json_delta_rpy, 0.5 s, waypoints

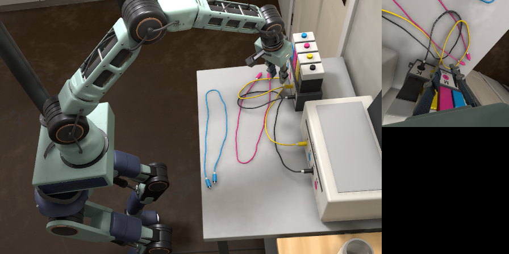R 663 200 894, 17 15 -97, -64 77 0, 30. Camera 413 -670 1902, -5 58 -82, 99 -9 -12

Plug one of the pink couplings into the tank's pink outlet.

{"arm": {"position": {"x": -6.9, "y": 53.0, "z": -5.5}, "rotation": {"roll": -0.4, "pitch": 0.5, "yaw": 32.0}}}
